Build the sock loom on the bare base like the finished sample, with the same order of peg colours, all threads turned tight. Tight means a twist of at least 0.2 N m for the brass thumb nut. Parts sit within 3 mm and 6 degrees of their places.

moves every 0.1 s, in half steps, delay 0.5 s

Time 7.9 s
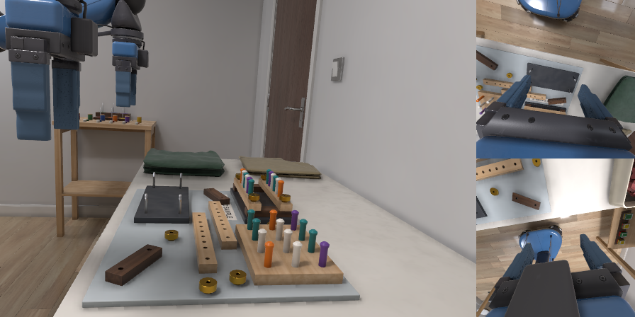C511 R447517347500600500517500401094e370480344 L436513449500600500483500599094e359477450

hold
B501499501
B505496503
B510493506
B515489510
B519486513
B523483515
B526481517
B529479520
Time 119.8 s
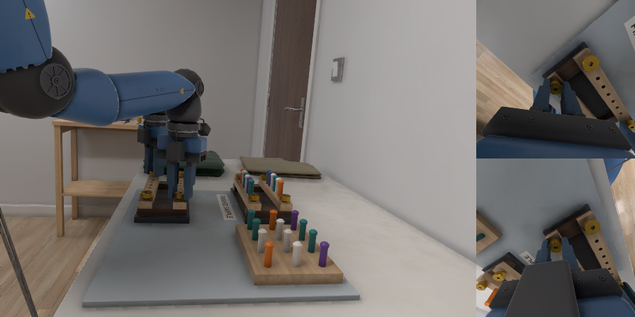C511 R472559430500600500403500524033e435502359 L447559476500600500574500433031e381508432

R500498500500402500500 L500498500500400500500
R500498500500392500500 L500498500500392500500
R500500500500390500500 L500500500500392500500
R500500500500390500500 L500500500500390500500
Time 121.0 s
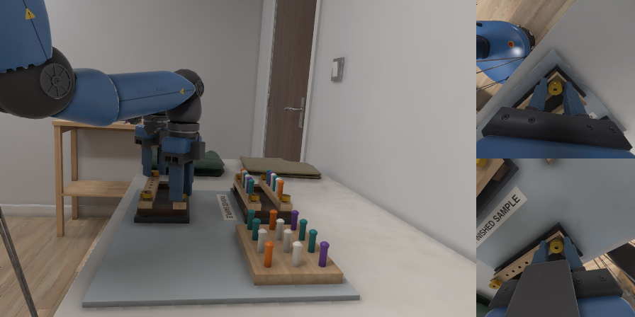C511 R472559430500600500490500401033e435502359 L447559477500600500556500583033e381508432

hold
R500500500500500500485 L499500497500500500485
hold
L500500500
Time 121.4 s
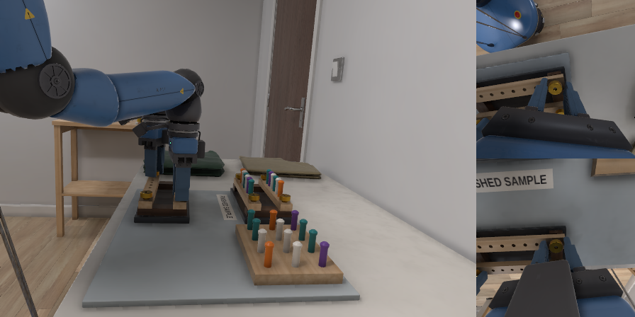C511 R472559430500600500528500404033e435502359 L447559477500600500521500598033e381508432

hold
hold
hold
R500498500500526500500 L500500500500526500493
R500500500500572500493 L500500500500572500504
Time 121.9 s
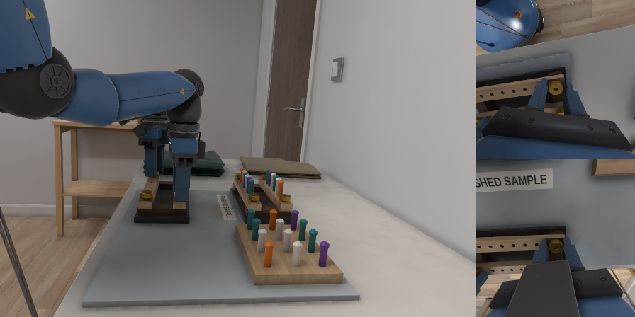C511 R472559430500600500528500404033e435502359 L447559476500600500521500598028e381508432

R500500500500604500504 L500500500500604500500
R500498500500614500500 L500500500500612500500
R500498500500610500500 L500500500500610500500
R499498502500604500500 L500500500500606500500
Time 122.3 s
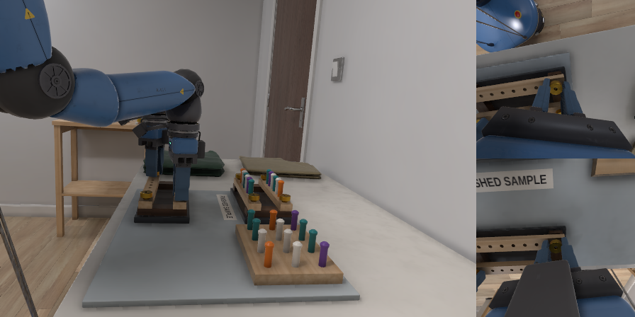C511 R472559430500600500528500404024e435502359 L447559476500600500521500598024e381508432

R499498502500598500500 L500500500500598500500
R499498502500590500500 L500500500500588500500
R500498500500578500500 L500500500500578500500
R500498500500568500500 L500500500500568500500
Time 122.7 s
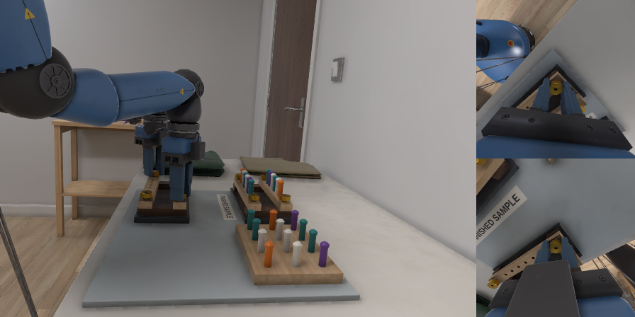C511 R472559430500600500451500413024e435502359 L447559476500600500584500554024e381508432

R500500500500556500500 L500500500500558500500
R500500500500546500500 L500500500500546500500
R500500500500538500500 L500500500500536500500
R500500500500528500500 L500498500500528500500
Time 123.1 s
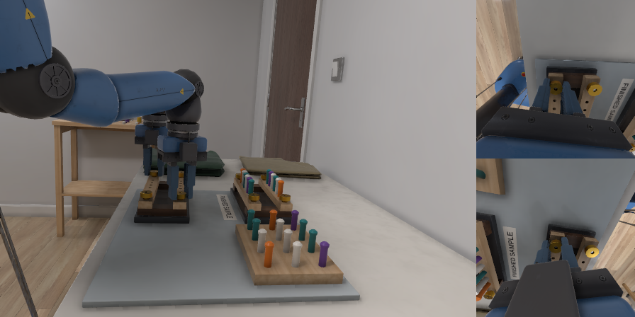C511 R472559429500600500406500466024e435502359 L447559476500600500599500485024e381508432

R500500500500518500500 L500498500500520500500
hold
hold
R500500500500502500500
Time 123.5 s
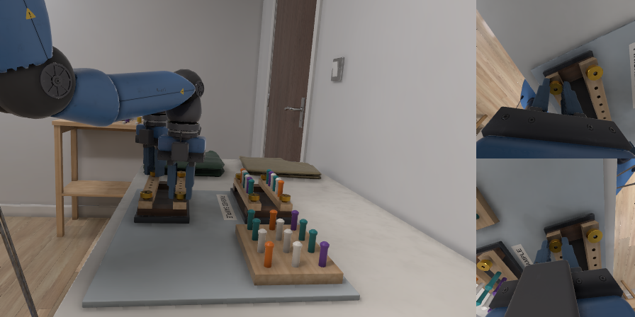C511 R472559430500600500400500502025e435502359 L447559476500600500587500451025e381508432

hold
hold
hold
hold
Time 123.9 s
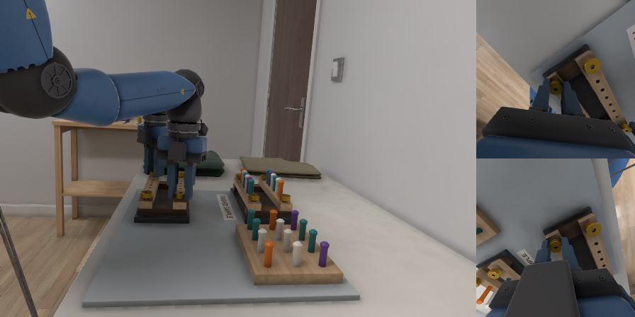C511 R472559430500600500401500516025e435502359 L447559476500600500579500438025e381508432

R500500500500500500510 L500498500500500500513
R500500500500500500509
hold
hold
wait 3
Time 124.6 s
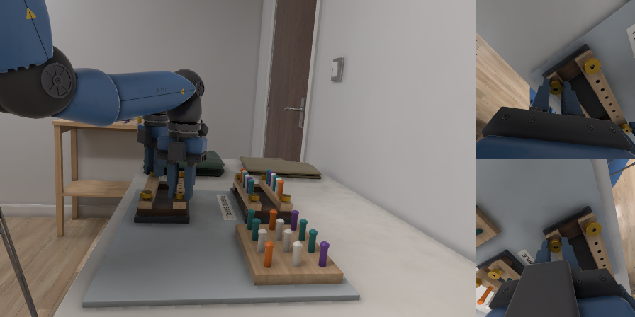C511 R472559430500600500401500517025e435502359 L447559476500600500579500438025e381508432

hold
hold
hold
R498488499 L498494499
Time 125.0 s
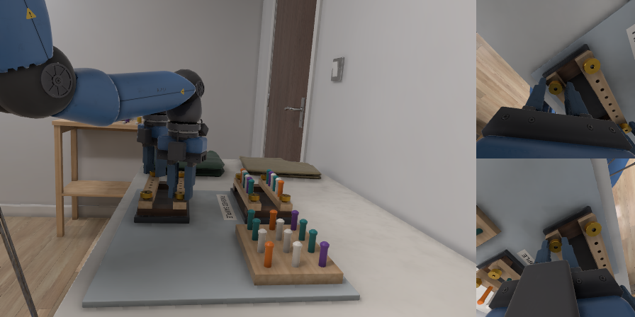C511 R472559430500600500401500517027e435502359 L447559476500600500579500438038e381508432

R498472499 L500486500
R504468498500492500500 L499474502
R512474496500476500500 L499458506
R524484491500452500500 L496448526500494500500
R538494488500426500500 L489444556500488500500
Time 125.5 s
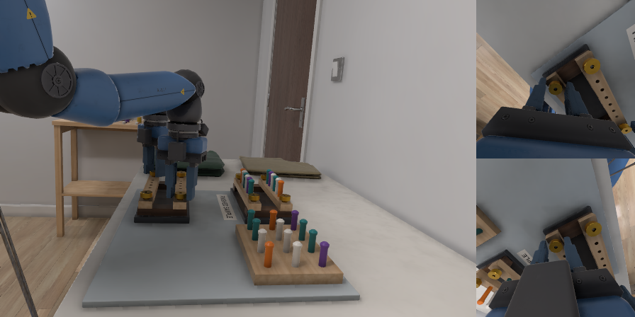C511 R472559430500600500401500517034e435502359 L447559476500600500579500438038e381508432

R547500484500406500500 L482446587500482500500
R551500482500396500500 L480448610502478501500
R551500482500394500500 L478458616501478503500
R551500482500394500500 L480474610499480502500
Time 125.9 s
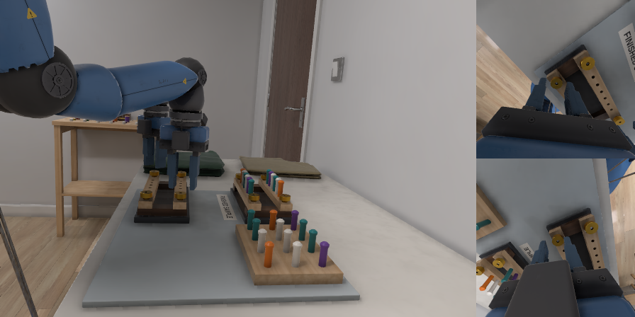C511 R475553429500600500400500497034e436502359 L447550479500600500580500440038e383508434

R551500482500392500500 L483488588500482500500
R551498482501392498500 L487496560502488501500
R551498482501392498500 L491498534502492501500
R552498480498392499500 L496498514
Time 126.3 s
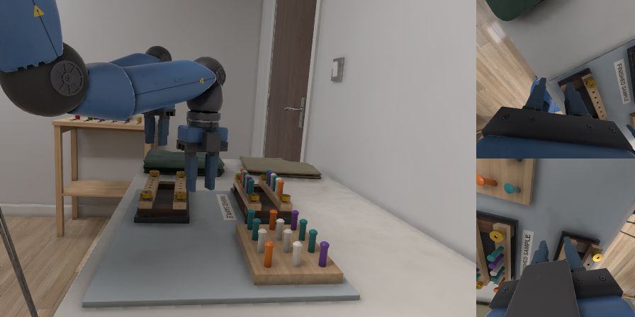C511 R484553425500600500423500437034e439501359 L443540498500600500587500451038e389506441

R552500480498392499500 L500500504
R553500483500394500500
R551500482500394500500
R551498482500392500500
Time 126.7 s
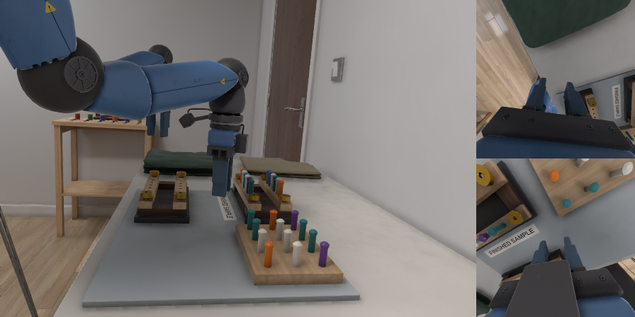C511 R497553421500600501504501400034e445499360 L439538516500600499592500462038e394502454

R548500483500396500500
R547500484501406498500 L500498500
R536502487501424498500
R524504491500446500500
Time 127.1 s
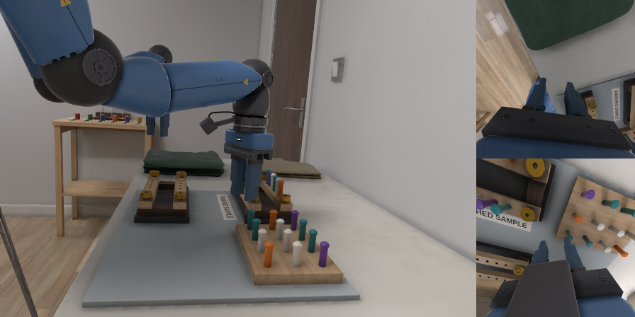C511 R509553417500600500575500434034e452497361 L439538517500600500593500462038e394502455

R513504494498468499500
R507500497499486497500
R503498499500494500500
hold
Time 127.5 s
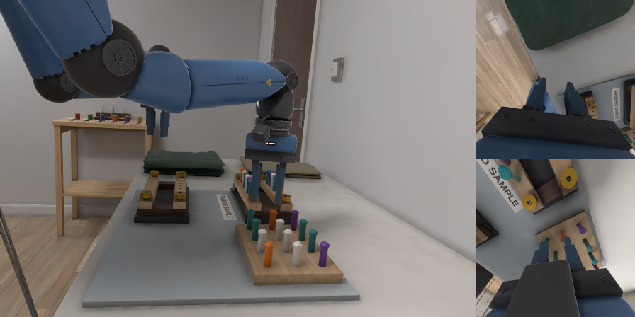C511 R518553414500600500600500493034e456494362 L439538517500600500593500462038e394502455

R500500500
hold
hold
hold
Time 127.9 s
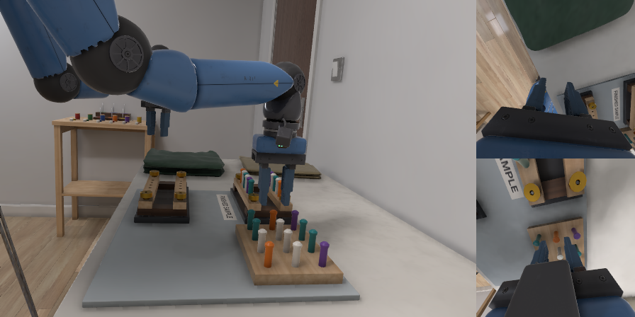C511 R521554412500600500599500515034e459493362 L439538517500600500593500462038e394502455

R500510500501500498494
R500524500
R500532500500500500500
R502530501
R500522500
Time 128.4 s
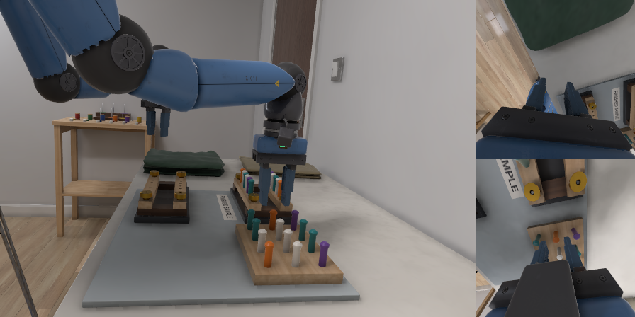C511 R521554413500600500599500515034e459493362 L439538517500600500593500462038e394502455

R500510500 L500500500
hold
hold
R498500499
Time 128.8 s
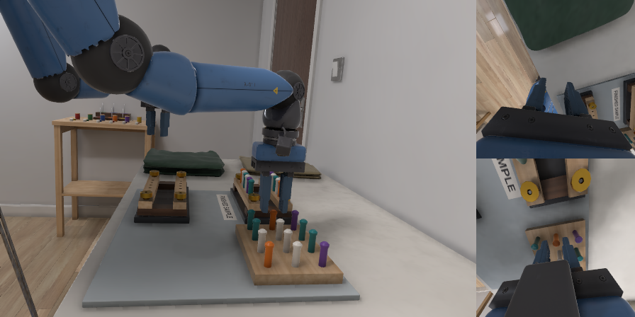C511 R521559413500600500599500515028e459493362 L439538517500600500593500462038e394502455

hold
hold
hold
R500500500500500500472
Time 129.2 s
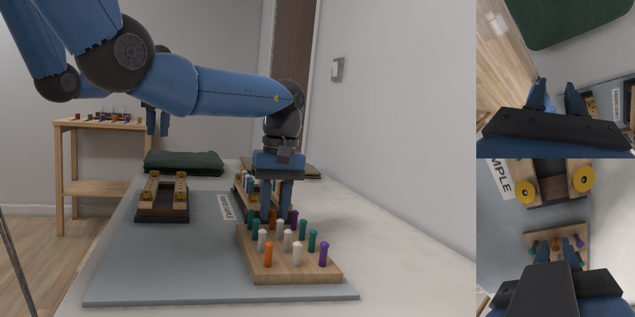C511 R521562413500600500599500515028e459492362 L439538517500600500593500462038e394502455

hold
hold
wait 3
R500494500
R500488500
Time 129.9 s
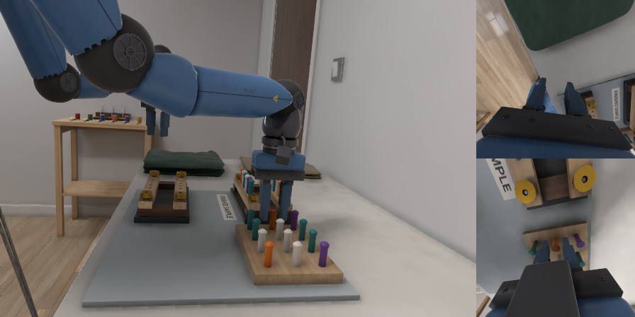C511 R521562413500600500599500515017e459492362 L439538517500600500593500462038e394502455

R498478499
R498464499
R490456508
R474456519
